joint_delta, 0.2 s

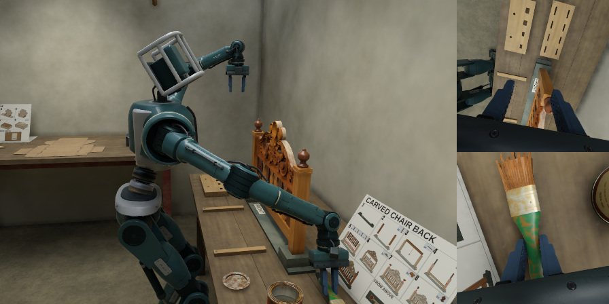R joints 71 51 -100 53 -104 65 102, 514 -536 746, -1 -31 -95, -100 3 0, 20. L joints 155 51 -126 80 -57 115 -67, 400 371 1261, 0 0 -100, 100 0 0, 54. Torso joints 375. Base. Camera 41 -1350 1419, 18 95 -27, 98 -18 2

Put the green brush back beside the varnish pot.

R494495500492500493499480 B500500500
